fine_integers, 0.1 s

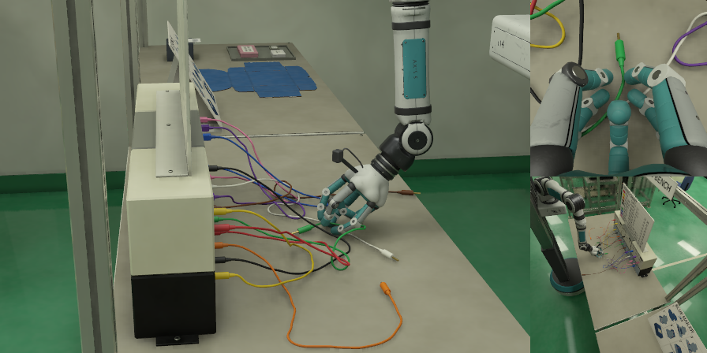R 398 -294 21, 67 3 -74, -58 -61 -54, 28, tips 0 -24 147, 23 -8 147, 12 16 147, 13 -17 93, -19 -6 147. Base. Camera 728 1259 716, -11 -93 -35, -99 12 0
39779,-29397,2114,-23863,11578,-8970,2778,0,-2441,14689,2328,-754,14717,1173,1604,14662,1276,-1715,9335,-1925,-599,14682,0,0,0

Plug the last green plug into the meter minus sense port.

39770,-29421,2103,-23863,11577,-8970,2744,0,-2447,14688,2337,-752,14713,1166,1638,14712,1250,-1734,9368,-1948,-590,14681,0,4,1
